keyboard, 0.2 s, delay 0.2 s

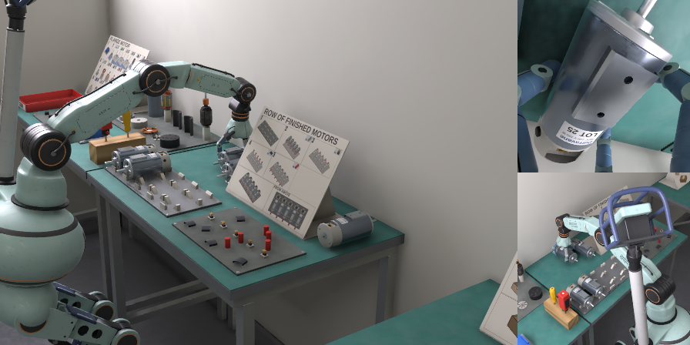R -71 890 2435, -7 99 11, -56 -13 82, 90, tips 0 -55 147, 44 26 146, -45 26 147. Base. Camera 1722, 0 36 93, 100 0 0

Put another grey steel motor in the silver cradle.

> x6 index -4 -2 0 middle -5 3 0
